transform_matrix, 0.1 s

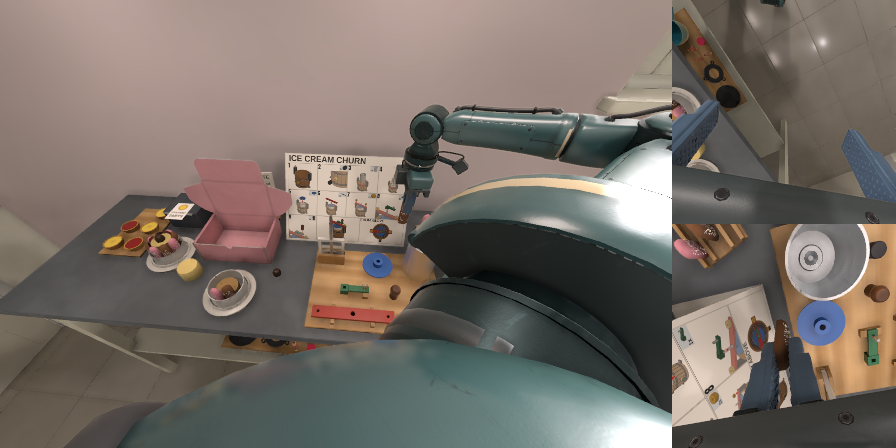R 288 -497 203, 0 -1 -100, -67 74 0, 10. L 300 230 386, 0 0 -100, 0 100 0, 110. Base. Head -43 45. Camera 89 -56 581, 52 -49 -70, -69 -73 0
right matrix: -0.740 -0.673 -0.004 0.288 -0.673 0.740 -0.009 -0.497 0.009 -0.004 -1.000 0.203; gripper: 0.010
left matrix: -1.000 -0.002 0.004 0.300 -0.002 1.000 -0.004 0.230 -0.004 -0.004 -1.000 0.386; gripper: 0.110
base: 0.000 0.000 0.000
head: -0.756 0.780

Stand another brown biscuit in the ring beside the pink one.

right matrix: -0.798 -0.603 -0.001 0.304 -0.603 0.798 -0.006 -0.443 0.004 -0.005 -1.000 0.202; gripper: 0.008
left matrix: -1.000 -0.002 0.004 0.300 -0.002 1.000 -0.004 0.230 -0.004 -0.005 -1.000 0.386
